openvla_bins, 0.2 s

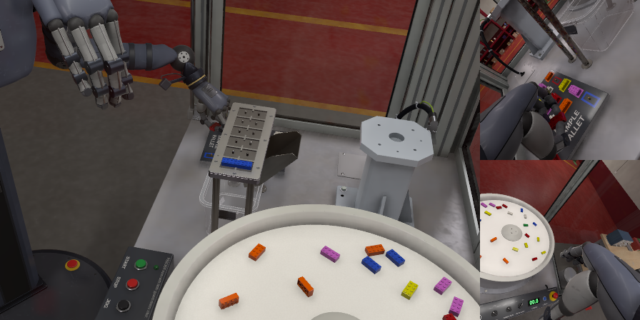R -172 -106 666, -6 78 62, 68 49 -55, 96, tips 15 -12 123, 21 106 124, 4 106 125, -13 107 122, -28 104 102. L -74 -87 1615, 4 79 61, -83 -32 47, 4, tips 17 -34 106, 18 -60 108, 6 -45 63, -10 -43 56, -22 -42 51. Base. Camera 1721, 6 -78 -62

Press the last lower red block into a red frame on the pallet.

128 128 128 128 128 128 255 128 128 128 128 128 128 128 128 128 128 128 128 128 128 128 128 131 131 128 128 128 0 128 128 128 128 128 128 128 128 128 128 128 128 128 128 128 128 128 128
